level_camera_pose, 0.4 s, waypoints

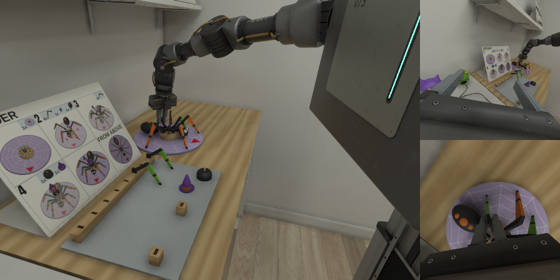R -193 420 1033, -13 98 16, 77 0 63, 14. L -223 180 86, -45 15 88, 89 4 44, 110. Base. Camera 485, 2 44 90, 100 -5 0
R452605508487598516577500563014 L444545272455515588589504544110 B500500500

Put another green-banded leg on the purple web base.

R452586505485597517576500565014
